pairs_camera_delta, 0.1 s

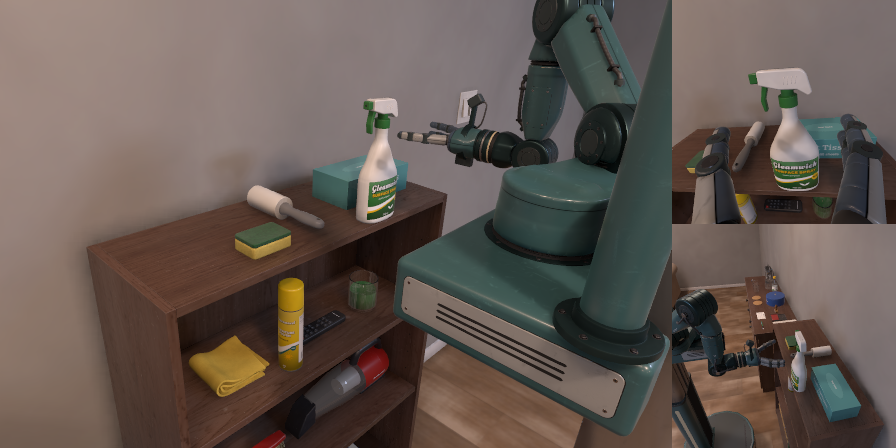R 168 -182 988, -79 -28 55, 61 -23 76, 106, tips 0 -63 123, 10 63 123, -10 62 123. Camera 1497, 4 -91 -41

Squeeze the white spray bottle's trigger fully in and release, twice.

position x=-1 y=+0 z=+0 thumb thumb_x=+0 thumb_y=+1 thumb_z=+0 index index_x=+0 index_y=+0 index_z=+0 middle middle_x=+0 middle_y=+0 middle_z=+0
